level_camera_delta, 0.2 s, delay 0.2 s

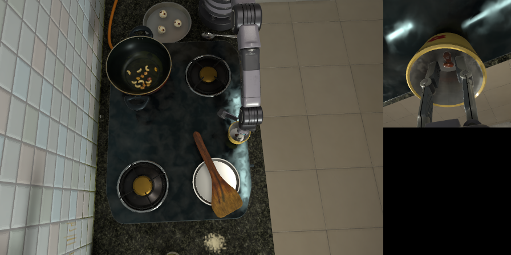R 179 960 242, 0 100 -3, 17 3 98, 22. Camera 1083, 0 96 27, 100 0 0

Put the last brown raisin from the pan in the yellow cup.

R489427509500504500500
